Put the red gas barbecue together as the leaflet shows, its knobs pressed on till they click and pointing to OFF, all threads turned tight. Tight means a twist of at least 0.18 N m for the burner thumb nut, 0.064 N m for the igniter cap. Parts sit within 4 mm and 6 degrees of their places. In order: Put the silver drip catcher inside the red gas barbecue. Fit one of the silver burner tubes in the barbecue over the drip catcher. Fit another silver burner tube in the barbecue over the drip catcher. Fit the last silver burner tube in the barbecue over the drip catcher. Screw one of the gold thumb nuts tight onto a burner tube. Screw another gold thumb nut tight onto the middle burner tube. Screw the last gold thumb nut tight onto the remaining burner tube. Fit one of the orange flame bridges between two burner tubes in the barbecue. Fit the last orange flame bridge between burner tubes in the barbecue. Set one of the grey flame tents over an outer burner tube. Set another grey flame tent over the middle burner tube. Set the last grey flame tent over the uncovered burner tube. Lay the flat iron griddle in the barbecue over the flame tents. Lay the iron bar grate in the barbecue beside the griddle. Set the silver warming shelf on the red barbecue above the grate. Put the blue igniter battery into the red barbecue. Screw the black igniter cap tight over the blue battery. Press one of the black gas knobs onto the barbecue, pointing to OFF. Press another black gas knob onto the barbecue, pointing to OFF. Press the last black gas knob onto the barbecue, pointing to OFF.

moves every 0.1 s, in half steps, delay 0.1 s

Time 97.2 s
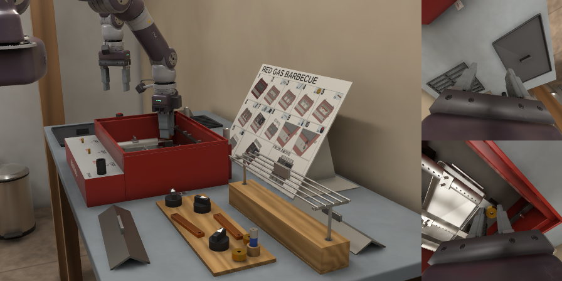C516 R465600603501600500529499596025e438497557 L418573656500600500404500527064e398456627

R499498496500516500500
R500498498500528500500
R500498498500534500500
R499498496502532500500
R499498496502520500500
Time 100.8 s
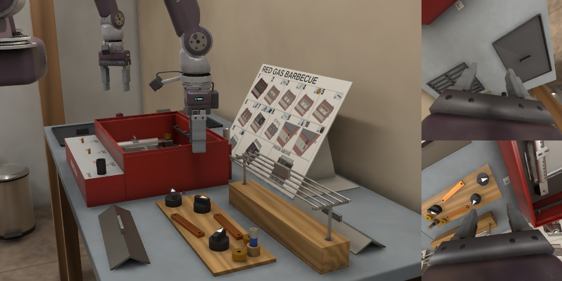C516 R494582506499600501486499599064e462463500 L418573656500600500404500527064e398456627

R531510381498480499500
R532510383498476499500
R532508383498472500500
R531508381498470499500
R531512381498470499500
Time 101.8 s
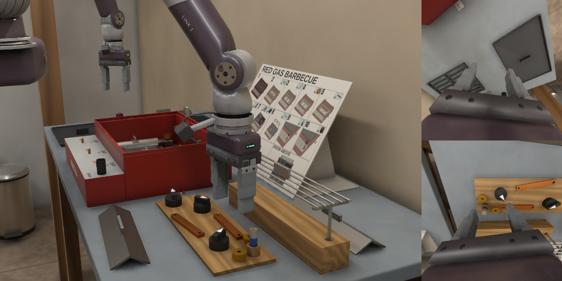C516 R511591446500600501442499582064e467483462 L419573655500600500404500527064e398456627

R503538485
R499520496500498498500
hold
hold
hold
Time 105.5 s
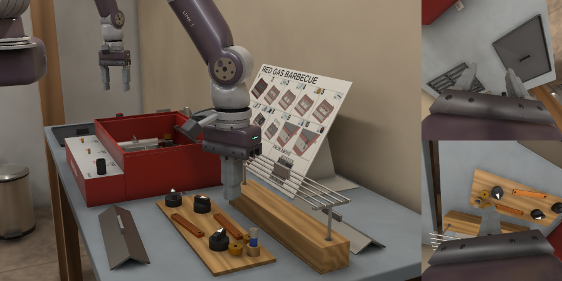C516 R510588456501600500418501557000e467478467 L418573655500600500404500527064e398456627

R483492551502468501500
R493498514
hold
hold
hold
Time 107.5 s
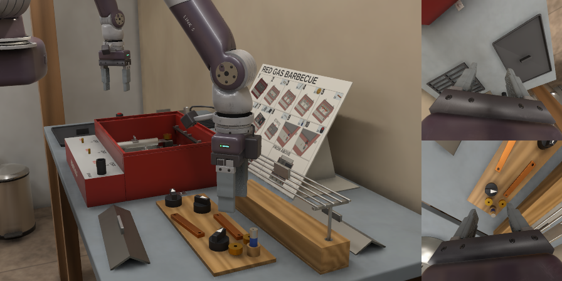C516 R511590449500600500538500592064e467480465 L419573656500600500404500527064e398456627

R501526487500538500500
R499526494500518498500
R498516499
hold
hold
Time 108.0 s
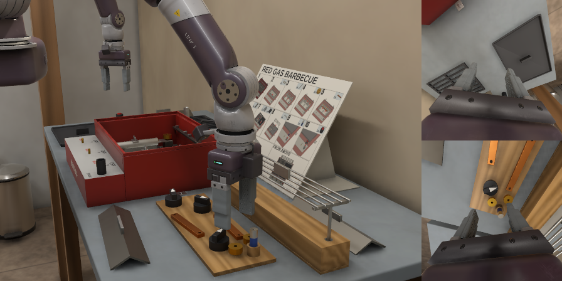C516 R512596447500600500560500580064e468487463 L419573655500600500404500527064e398456627

hold
R500514500500488500468
R500530500500478500500
R500544500500478500500
R500548500500482500500
R498544500500488500500
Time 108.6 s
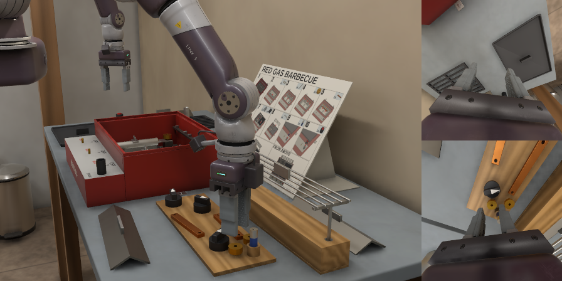C516 R512602447500600500549500587032e469493462 L419573656500600500404500527064e398456627

R496534501
R498520500500500498500
R498510500
hold
hold
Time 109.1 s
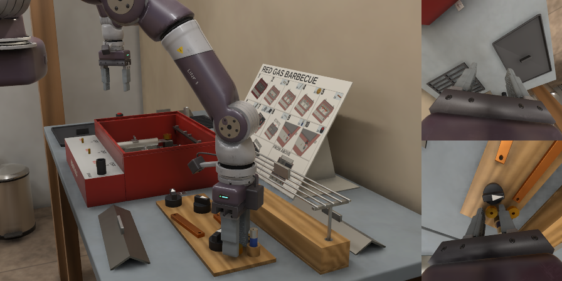C516 R512611447500600500545500589032e469501462 L419573655500600500404500527064e398456627

R500496500500500500468
hold
R498498500
hold
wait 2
R498474500
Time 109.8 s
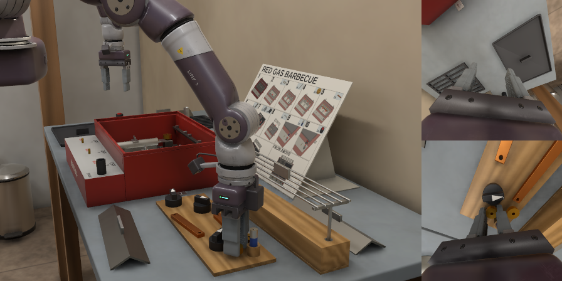C516 R512611447500600500545500589024e469502462 L419573655500600500404500527064e398456627

R498450500
R498434500
R495428505500496500500
R492422527500478500500
R483426551500456502500
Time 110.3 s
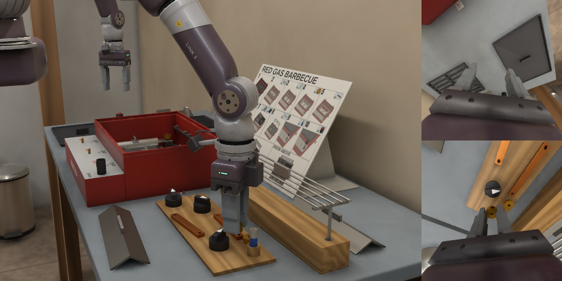C516 R512598447500600500544500590024e468489463 L419573655500600500404500527064e398456627

R477444575500436502500
R474466590500422502500
R473480593502416501500
R473486593502416501500
R474490590502418500500
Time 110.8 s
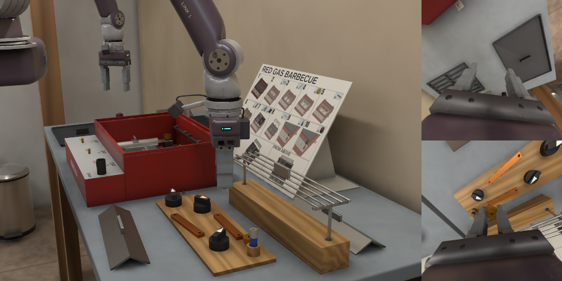C516 R506586467500600500485501599024e467472475 L419573656500600500404500527064e398456627

R474490590500416500500
R472490591500416502500
R474488590502416501500
R474490588502418501500
R474490588502418500500
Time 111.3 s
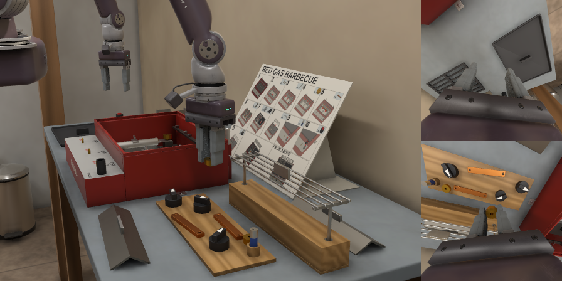C516 R499583494500600500415500553024e464465494 L419573656500600500404500527064e398456627

R474490590502416500500
R473490593500416502500
R473488593500416502500
R473488593502416500500
R473490593502418500500
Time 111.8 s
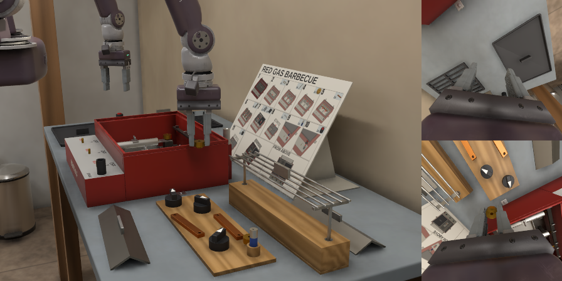C516 R492580519500600499403500477024e459462511 L418573656500600500404500527064e398456627

R474490590502418501500
R476490588502416501500
R476490588502416501500
R476490588502416500500
R474494588502418500500
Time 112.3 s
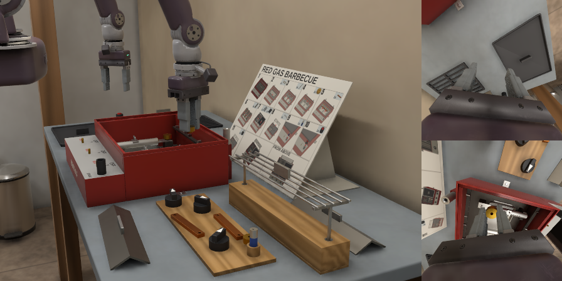C516 R486578541500600500441500419024e454462523 L418573656500600500404500527064e398456627

R474500588500418502500
R476506590500416502500
R476518590502416500500
R475532586502420500500
R479550569502438501500
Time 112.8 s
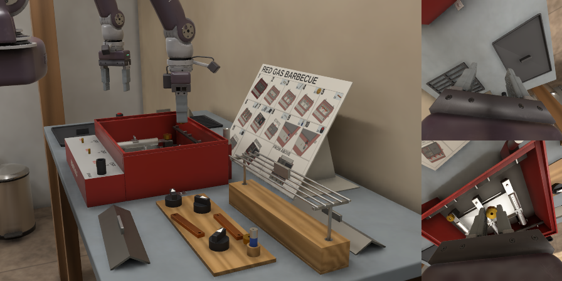C516 R479580566500600499515499401024e448467537 L418573656500600500404500527064e398456627

R486562546502458501500
R493554522504478499500
R498538507
R498520499502498500500
hold
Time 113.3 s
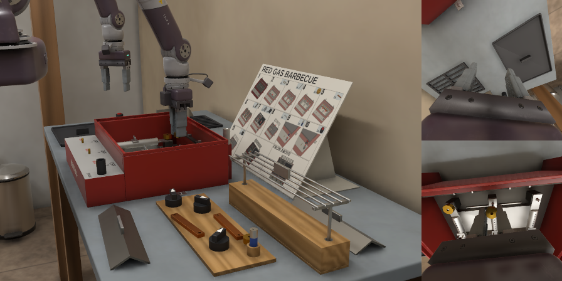C516 R476593577500600500548500412024e448481545 L418573656500600500404500527064e398456627

hold
R500498498
hold
hold
R501498496
R501498494
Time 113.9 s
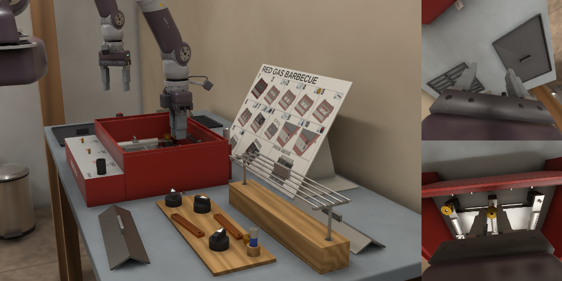C516 R476594577500600500548500412024e448481545 L418573656500600500404500527064e398456627

hold
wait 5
R500500498
R501504498500500498500
R502506500
R502506500
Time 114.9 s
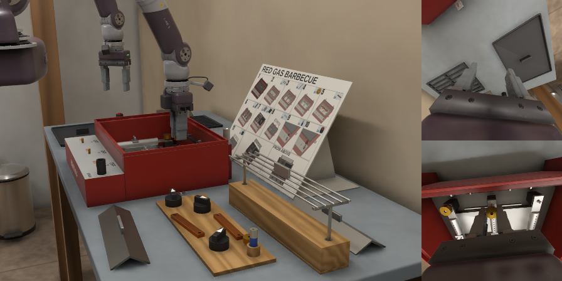C516 R476595577500600500548500412024e448482545 L418573656500600500404500527064e398456627

R501506498502502500500
R499508496
R497508497
R497508497
R500508498
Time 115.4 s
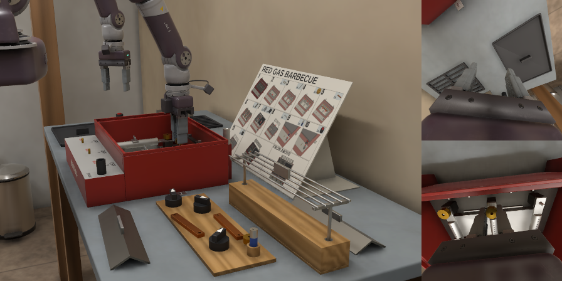C516 R477597577501600500547500412024e448484545 L418573656500600500404500527064e398456627

R500508498
R500508498
R500508498
R500504498
R500498498
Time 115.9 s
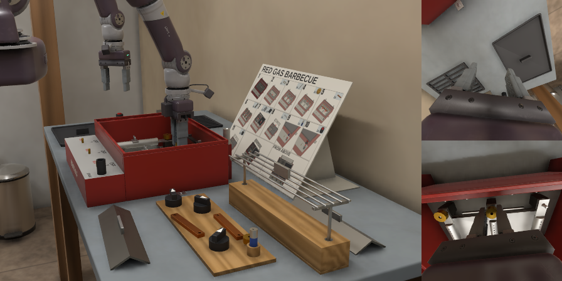C516 R477600577501600500547500412024e449486546 L418573656500600500404500527064e398456627

hold
hold
hold
hold
hold
R500498498500548500500
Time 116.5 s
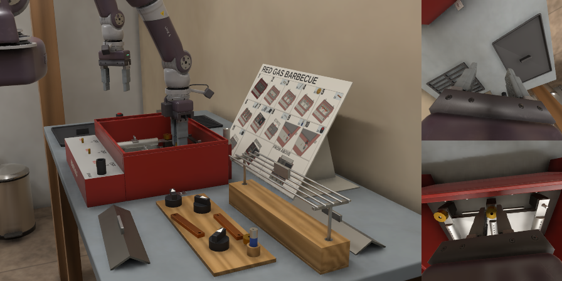C516 R477600577501600500547500412024e449486545 L418573656500600500404500527064e398456627

R500498498500596500500
R500498498502612500500
R500498498502614500500
R500498498500614500500
R500498498500614500500
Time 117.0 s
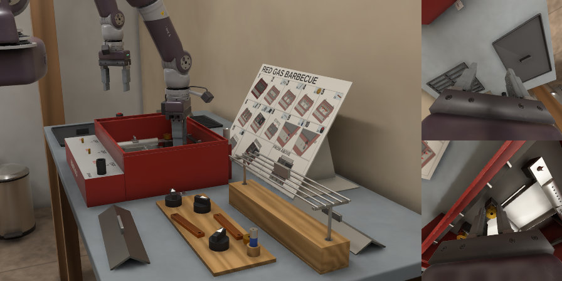C516 R477600577501600501471501404024e449486545 L418573656500600500404500527064e398456627

R500498498502614500500
R500498498502614500500
R500498500502614500500
R500498500500614500500
R500498500500614500500
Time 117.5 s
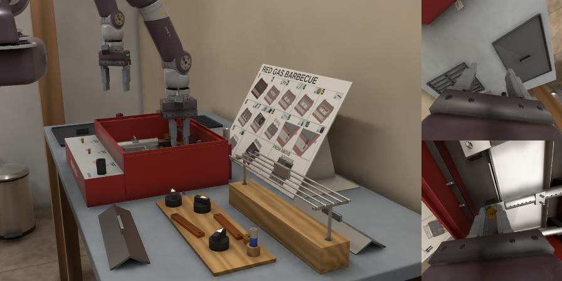C516 R477600577501600500402501481023e449486545 L418573656500600500404500527064e398456627

R500498500501614498500
R500498500501614498500
R500496500502616500500
R500496500502614500500
R500496500502614500500
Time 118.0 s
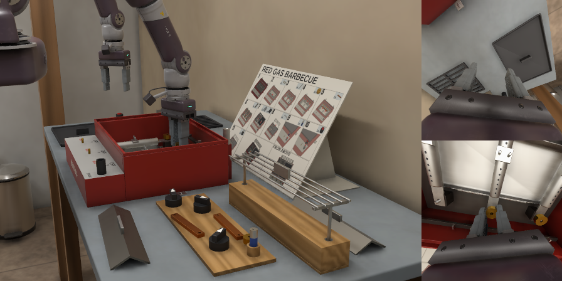C516 R477600577501600500438500578023e449486546 L418573656500600500404500527064e398456627

R500496498502614500500
R500496498502614500500
R500496498502614500500
R500496498501616498500
R500496498501616498500
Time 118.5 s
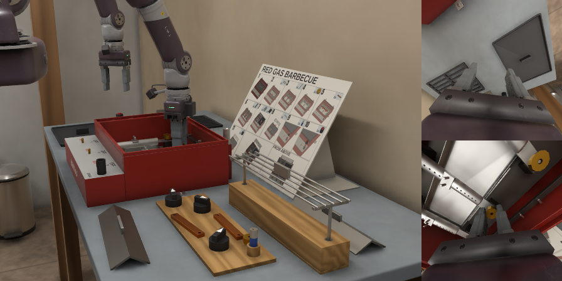C516 R477600577500600500540500592023e449487546 L418573656500600500404500527064e398456627

R500496498501614498500
R500496498501614498500
R500496498501614498500
R500496498501614498500
R500496498501606498508
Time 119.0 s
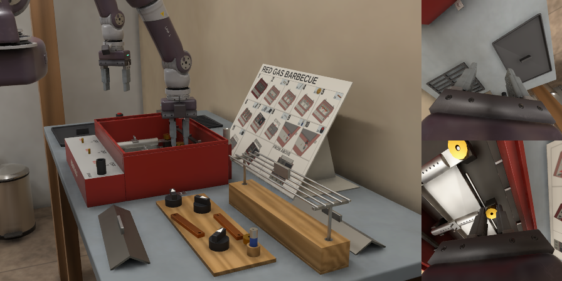C516 R477600577500600500600500507023e449487546 L418573656500600500404500527064e398456627

R500496498501566498500
R500496498502516500510
R500492498500456500508
R499492496498408500500
R497494497498388500500
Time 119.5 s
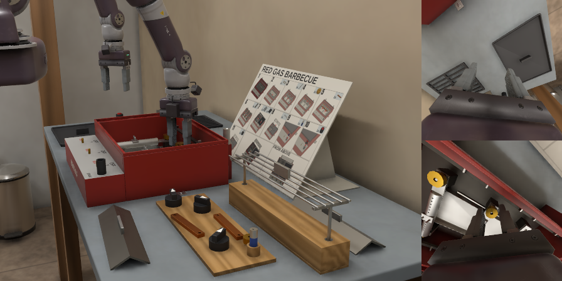C516 R477599577501600501596499471031e448486545 L418573656500600500404500527064e398456627

R498496499500386500500
R500498498500386500500
R499498496500384500500
R499498496500384500500
R500498498500386500500
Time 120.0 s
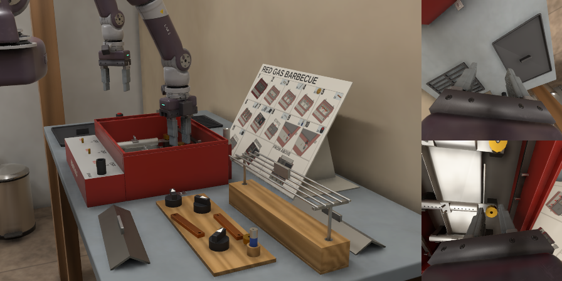C516 R477599577501600500570499571032e448485545 L418573656500600500404500527064e398456627

R500498498498386500500
R500498498498384500500
R500498498500384500500
R497498497500386500500
R497498497500386500500
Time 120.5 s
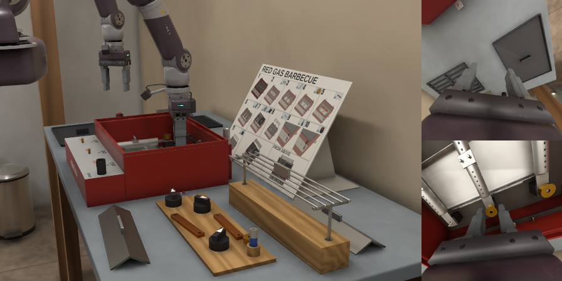C516 R477598577501600500469500595032e448485545 L418573656500600500404500527064e398456627

R500498498500384500500
R500498498500384500500
R500498498498386500500
R500498498498386499500
R500498498500384498500
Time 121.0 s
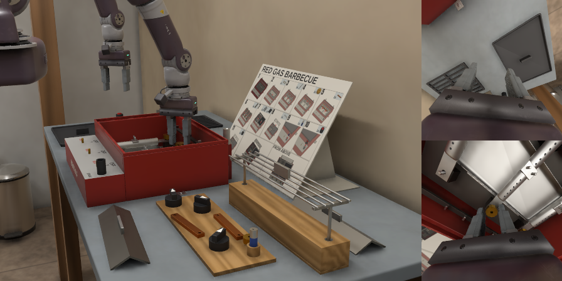C516 R477598577500600500401500517032e449485545 L418573656500600500404500527064e398456627

R497498497500384500500
R499498496500386500500
R500498498500386500500
R500500498500386500500
R500502498500384500500
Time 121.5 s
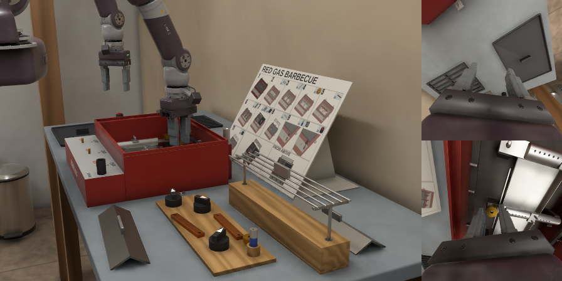C516 R477598577501600501440501420032e449485545 L418573656500600500404500527064e398456627

R500502498500384500500
R497502497500386498500
R497502497500394498500
R500502498500432500500
R500500498
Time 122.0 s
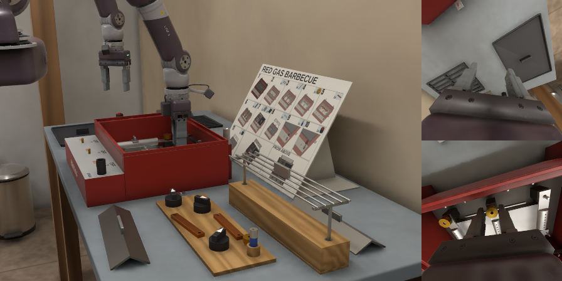C516 R477599577501600500541500409032e448486546 L418573656500600500404500527064e398456627

hold
hold
R500498498500548500489
R500498498500598500500
R498498499502614500500
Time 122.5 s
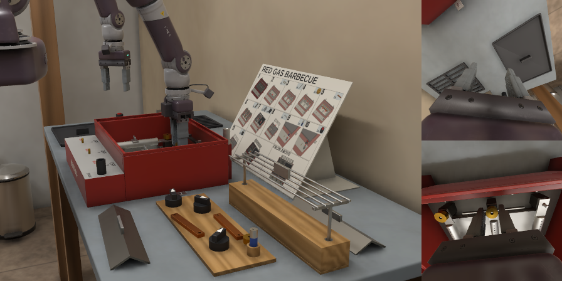C516 R477600577501600500538500407024e449486546 L418573656500600500404500527064e398456627

R498498499502614500500
R498498499500616500500
R498498499500616500500
R498498499502614500500
R498498500502614500500
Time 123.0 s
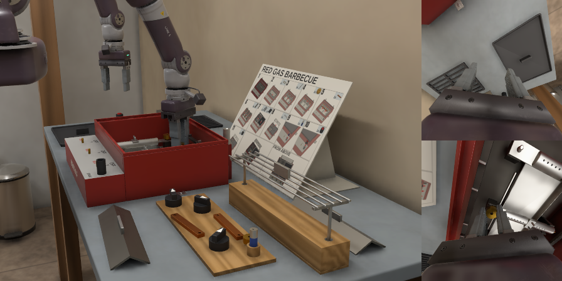C516 R477600577501600500435501424024e448486546 L418573656500600500404500527064e398456627

R498498500502616500500
R500498500502616500500
R500498500502614500500
R500498500502610500500
R500498500502584500500
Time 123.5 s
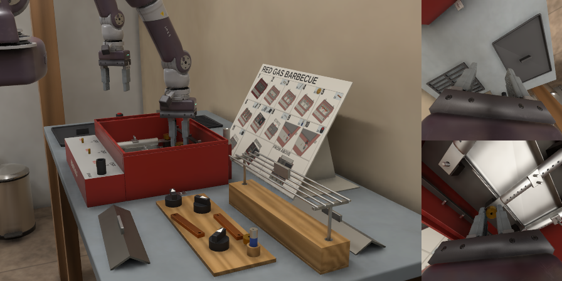C516 R477600577501600499402501522024e448487546 L418573656500600500404500527064e398456627

R500496500502554500500
R500496500502540500500
R500496500502538500500
R500496500502538500500
R500496500501542498500
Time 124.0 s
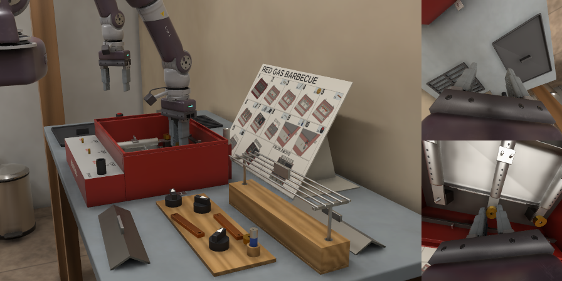C516 R477600577500600500430500571024e449487546 L418573656500600500404500527064e398456627

R500496500501570498500
R500496500502598500500
R500496500502612500500
R500496500502616500500
R500496500502614500500
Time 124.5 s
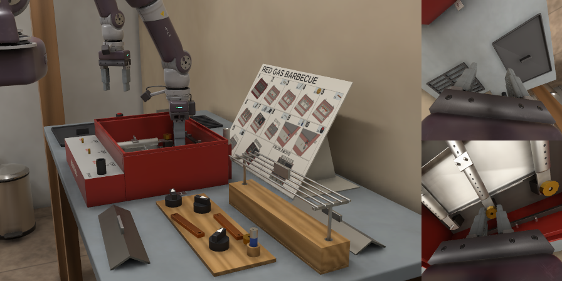C516 R476600577500600500497500600024e448487546 L418573656500600500404500527064e398456627

R500496498501614498500
R500496498501616498500
R500496498502616500500
R500496498502614500500
R500496498501614498500
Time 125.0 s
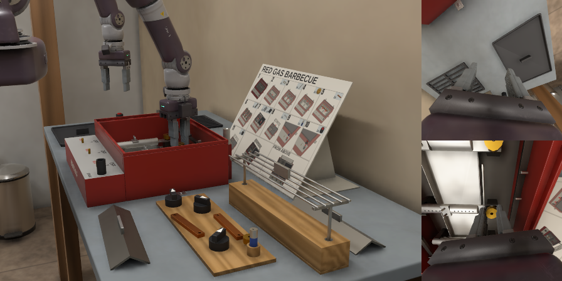C516 R477600577500600500587500549024e449487546 L418573656500600500404500527064e398456627

R500496498501616498500
R500496498502608500500
R500496498502566500500
R500496498500516500510
R500492498500456500508
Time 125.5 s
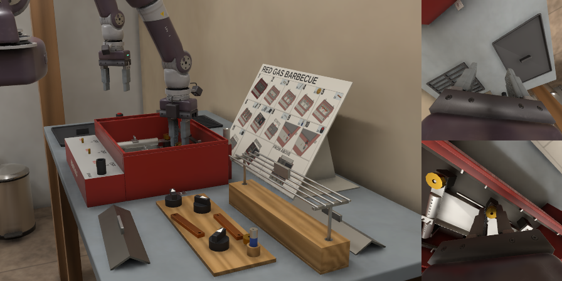C516 R477600577501600500591500459024e449487545 L418573656500600500404500527064e398456627

R497490497500408500500
R497494497500388500500
R499498496500386500500
R500498498500386500500
R500498498500386500500
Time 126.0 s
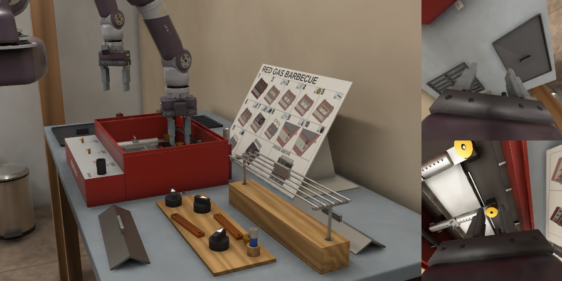C516 R477599577501600500594499534032e448486545 L418573656500600500404500527064e398456627

R500498498500384500500
R499498496500384500500
R497498497500384500500
R498498499498386499500
R500498498498386499500
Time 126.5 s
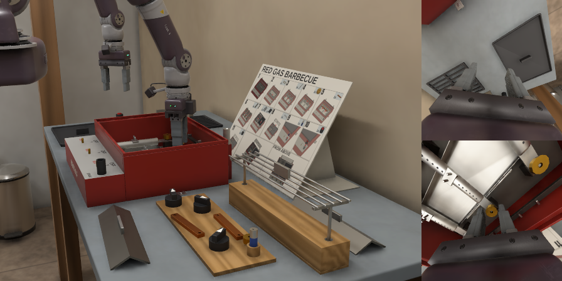C516 R477599577501600501512499599032e449485545 L418573656500600500404500527064e398456627

R500498498500386500500
R499498496500386500500
R499498496500384500500
R500498498498384500500
R500498498498386500500
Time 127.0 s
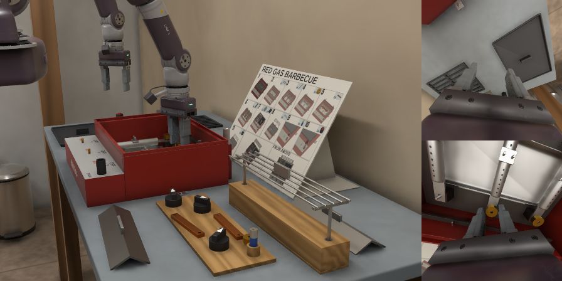C516 R477599577501600501418500557032e448485545 L418573656500600500404500527064e398456627

R500498498500386500500
R499500496500384500500
R497498497500384500500
R498498499500384500500
R500498498500386498500
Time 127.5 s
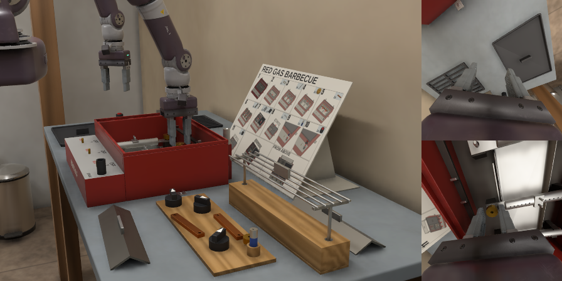C516 R477599577500600500412501453032e449485545 L418573656500600500404500527064e398456627

R500498498500386498500
R500500498500386500500
R500502498500384500500
R499504496500384500500
R497504497498394500500
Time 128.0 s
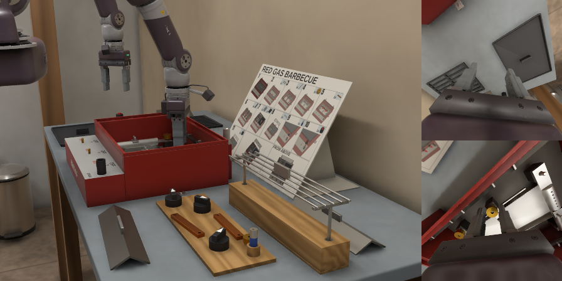C516 R477599577501600501501501400032e449486545 L418573656500600500404500527064e398456627

R500502498500434500500
R500498498500476500500
hold
hold
R497498497502550500489
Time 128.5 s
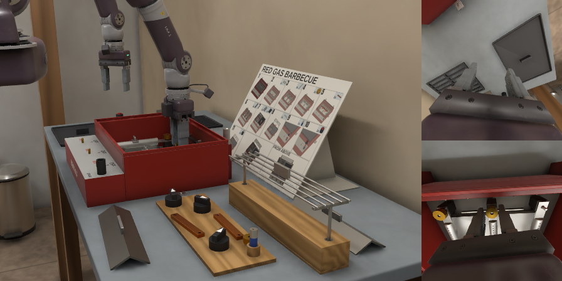C516 R477600577501600500551500414032e449487546 L418573656500600500404500527064e398456627

R498498499502598500500
R500498498500614500500
R500498498500616500500
R500498498502616500500
R500498498502614500500
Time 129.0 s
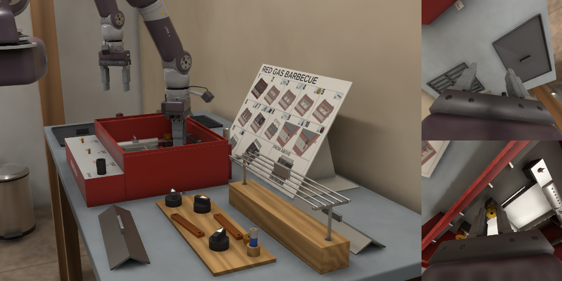C516 R477600577501600500474500404024e449486546 L418573656500600500404500527064e398456627

R500498498502614500500
R500498498502616500500
R500498500502616500500
R500498500500614500500
R500498500502614500500
